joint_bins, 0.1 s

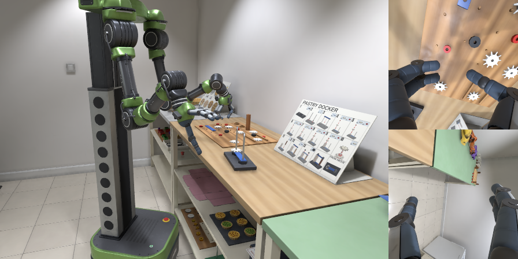R joints 35 9 121 0 -106 -1, 533 -537 227, 74 -50 -45, 37 -25 89, 126, tips 0 -75 146, 12 74 147, -12 74 147. L joints -9 5 115 -31 -94 -134, 510 208 111, 0 -1 -100, 69 73 -1, 41, tips 0 30 130, 12 -29 131, -12 -29 130. Torso joints 676. Base. Camera 691 -1395 482, -22 94 -26, 97 23 1

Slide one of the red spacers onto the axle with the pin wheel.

128 128 128 128 128 128 255 128 128 128 128 128 128 128 128 128 139 124 129 131 134 121 84 128 128 128 128 128 128 128 128 128 128 128 128 128
